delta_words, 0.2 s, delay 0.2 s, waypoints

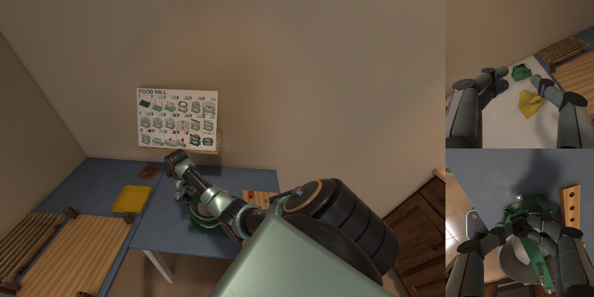R -176 689 470, 0 100 -1, 40 1 92, 19, tips 0 -18 145, 12 18 145, -12 18 146. L -584 532 -57, -91 34 24, 36 39 85, 32, tips 0 25 145, 12 -24 147, -12 -24 147. Base. Head -48 40. Camera 896, 0 64 77, 100 0 0

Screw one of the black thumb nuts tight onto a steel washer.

R left 1 down 1 away 2 cw 52 close 14t500529484i500476490m500476490 L right 0 tipaway 0 open 1t500501500i500500500m500499500 B500499500
